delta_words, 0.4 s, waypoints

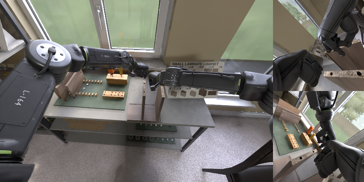R 80 445 456, -8 98 19, -38 -20 90, 0, tips 18 37 68, 15 39 104, 5 36 63, -8 34 56, -19 33 50. L 47 447 529, 18 98 10, -84 20 -50, 0, tips 18 -37 68, 15 -40 104, 5 -36 63, -8 -34 55, -19 -32 50. Base. Head 4 47. Camera 1509, 0 73 68, 100 0 0

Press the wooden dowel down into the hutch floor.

R right 68 up 8 away 51 cw 6i500501501m500500500r500500499l500500500 L right 1 down 1t500499500i500500500m500500500r500500500l500500500 B500500500
